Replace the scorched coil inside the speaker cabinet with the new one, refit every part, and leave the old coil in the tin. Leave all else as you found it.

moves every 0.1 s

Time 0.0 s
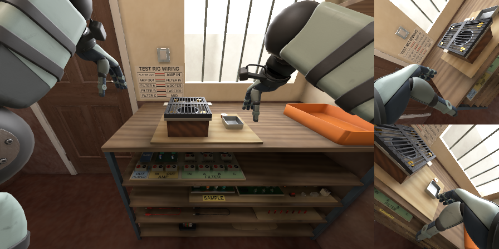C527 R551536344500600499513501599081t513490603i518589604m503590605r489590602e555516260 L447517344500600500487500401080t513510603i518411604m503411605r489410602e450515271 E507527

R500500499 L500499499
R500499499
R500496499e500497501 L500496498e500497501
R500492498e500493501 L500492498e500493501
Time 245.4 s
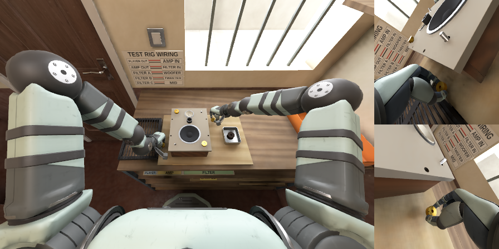C555 R539646363500600500450500586010t513523604i513555605m506537556r492534550e580549301 L469646322500600500474500404010t513477604i513445605m505463555r492466550e437534299 E500555

R499453498 L500456498
R499445498 L501447498500499500500t502488497m500499498r500499498
R497445498500498500500m500501498r500501499 L503445498500498500500
R494452498500492500500 L507451497500494500500
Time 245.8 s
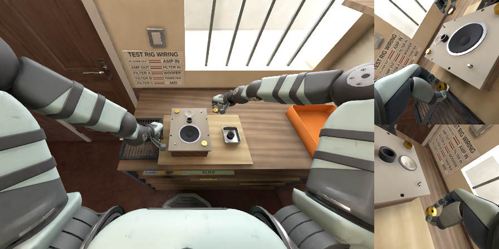C555 R539624363500600500448500585010t513523604i513555605m506538553r492534548e582536294 L470625322500600500476500403010t513477604i513445605m505463553r492465548e437516284 E500555

R491469499500481500500 L513468494500483500500
R490485500500471500500 L520483492500473500500r500499499
R489495500500464500500r499501499 L526492491500466500500e566497485
R485498498500459500500 L529497489500460500500e551509498
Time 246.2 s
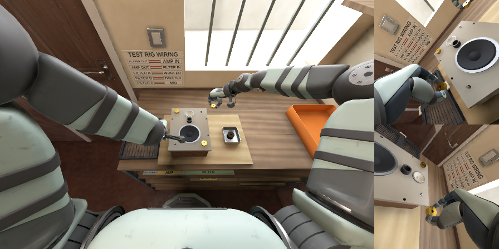C555 R533618363500600500416500554011t513523604i513555605m506538553r491535547e580534294 L478618319499600500516500401010t514477604i513445605m505463553r492464547e458508273 E500555

R479498497500455499500 L527499487501460499500e535516511
R476499497501454499500 L521499488501468499500e521517517
R476500497500454500500 L512499492500479499500e511513515
R478501496500454500500 L505500496500489499500e505508508
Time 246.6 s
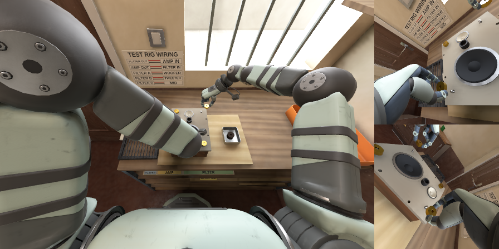C555 R524618363500600500401500489011t513523604i513555605m506538553r491536547e571543302 L486618315500600500554500416010t514477604i513445605m505463553r492464547e469514277 E500555

R482501496500459499500 L501500498e502504503
R486499496500468499500
R490498496500478500500
R496499497500490500500
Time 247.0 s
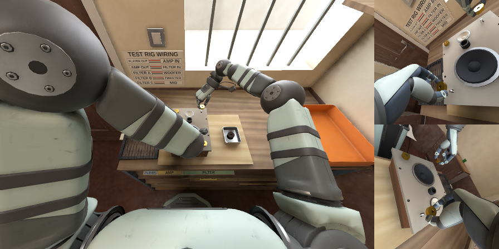C555 R520618362500600500414500449011t513523604i513555605m506538553r491536547e560555308 L487618314500600500555500417010t514477604i513445605m505463553r492464547e470514277 E500555

hold
hold
hold
hold
hold
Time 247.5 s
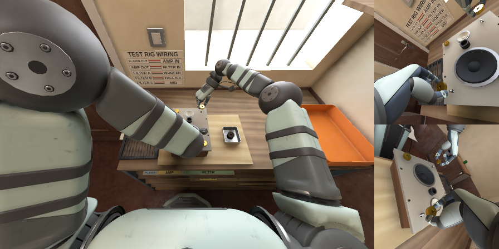C555 R520618362500600500414500449011t513523604i513555605m506538553r491536547e559556308 L487618314500600500555500417010t514477604i513445605m505463553r492464547e469514277 E500555

R498499498 L498500499
hold
hold
L499499499
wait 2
R500500498 L499501498
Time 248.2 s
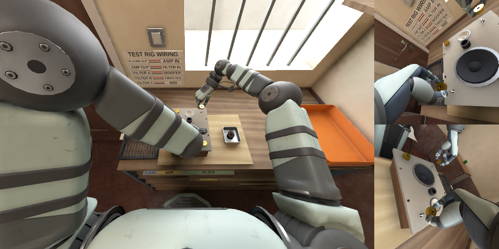C555 R519618362500600500414500449011t513523604i513555605m506538553r491536547e559556308 L486618315500600500555500417010t514477604i513445605m505463553r492464547e469514278 E500555

R500502498 L500504498
R500503498 L500506497
R499504498 L500505497
R499504498 L499505497e501506507
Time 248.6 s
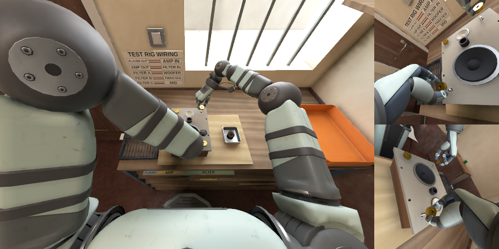C555 R519620362500600500414500449011t513523604i513555605m506538553r491536547e559557308 L486620314500600500555500417010t514477604i513445605m505463553r492464547e470515278 E500555

R499503497 L499505497e500507509
R500503498 L499505498e500507509
R500504498 L499505499e500507509
R500505498 L499505499e500508509
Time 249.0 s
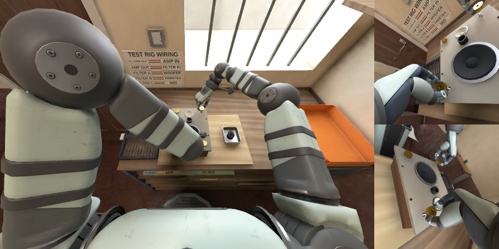C555 R520622362500600500414500449011t513523604i513555605m506538553r491536547e559557308 L486623314500600500555500417010t514477604i513445605m505463553r492464547e471518282 E500555

R499505498 L500504499e500507507
R499504498 L500504498
R499502498 L499503499t500488497
R500502498 L499503499
